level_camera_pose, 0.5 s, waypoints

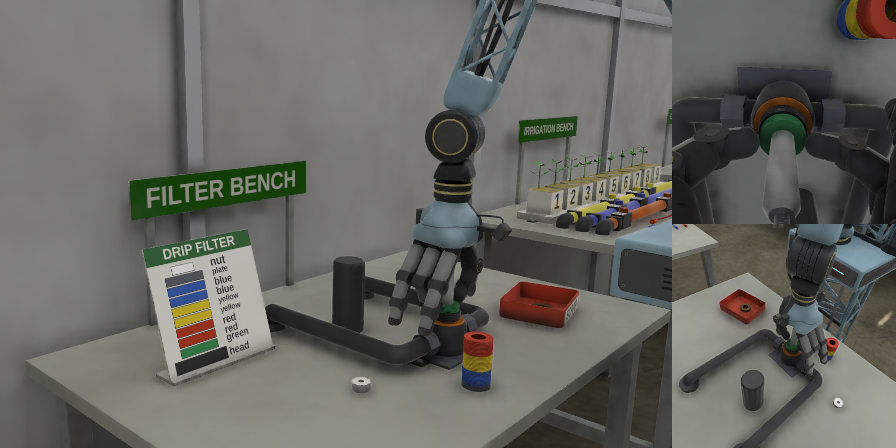R 186 365 1068, 0 100 0, -68 0 -73, 38, tips 0 -33 158, 30 99 175, 0 28 159, -30 95 176. Camera 448, 0 21 98, 100 -1 0
R547591517500600500432500427038t500500500i500500500m500500500r500500500

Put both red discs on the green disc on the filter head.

R547588517500600500432500427050t500496500i500521486m500507502r500529482
